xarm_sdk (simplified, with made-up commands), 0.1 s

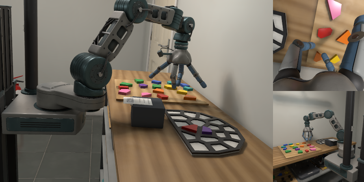R 573 108 85, 0 0 -100, 56 83 0, 36, tips 0 -27 157, 124 0 138, 0 27 157, -124 0 138. Base. Camera 187 -1038 359, 17 95 -26, 98 -15 9
arm.set_servo_cartesian([573.3, 108.4, 85.5, -179.8, 0.1, 146.0])
arm.set_gripper_position(189)
arm.move_thumb(0.0, -27.3, 157.3)
arm.move_index(123.9, 0.0, 138.1)
arm.move_middle(0.0, 27.3, 157.0)
arm.move_ring(-124.3, 0.0, 137.9)
base.move(0.0, 0.0, 0.0)

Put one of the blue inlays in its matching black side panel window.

arm.set_servo_cartesian([569.8, 170.6, 85.4, -179.8, 0.1, 145.0])
arm.move_thumb(0.0, -27.4, 156.9)
arm.move_index(123.4, 0.0, 138.4)
arm.move_middle(0.0, 27.5, 157.0)
arm.move_ring(-124.6, 0.0, 138.3)
base.move(0.1, 0.0, 0.0)
